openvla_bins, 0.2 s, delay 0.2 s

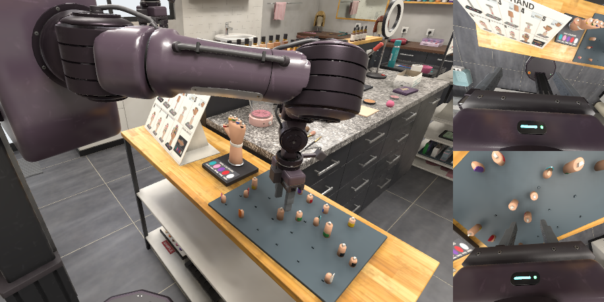R 163 141 778, -1 86 50, 26 49 -83, 49. L -243 -359 923, -1 86 51, 71 36 -61, 110. Base. Camera 1437, 1 -86 -51

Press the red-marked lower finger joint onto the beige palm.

128 128 128 128 128 128 114 128 128 128 128 128 128 255 128 128 128
